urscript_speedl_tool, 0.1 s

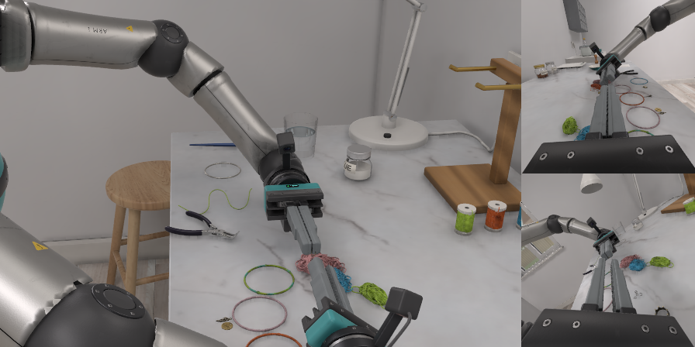R 74 429 623, -11 0 99, 76 64 8, 9. L 63 428 686, 14 0 -99, -99 -1 -14, 0. Camera 510, 0 43 90, 100 0 0

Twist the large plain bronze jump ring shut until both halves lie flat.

speedl(in_tool([-0.003, 0.004, 0.025, 0.03, -0.02, 0.01]), a=5) # right
rq_move(224) # right
speedl(in_tool([0.000, 0.000, 0.000, -0.02, 0.00, -0.02]), a=5) # left
rq_move(253) # left
